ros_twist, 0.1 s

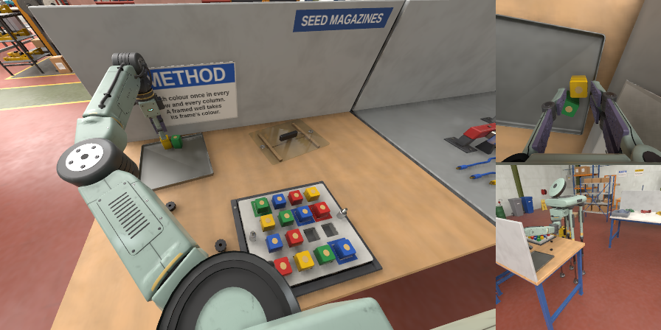R 859 215 85, 0 0 -100, 96 28 0, 41. Base. Camera 233 -17 497, 66 -14 -74, -21 -98 0

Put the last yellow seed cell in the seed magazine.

twist: {linear: {x: 0.007, y: -0.004, z: -0.094}, angular: {x: 0.00, y: 0.00, z: 0.00}}
gripper: {position: 0.041}
cmd_vel: {linear: {x: 0.000, y: 0.000}, angular: {z: 0.00}}
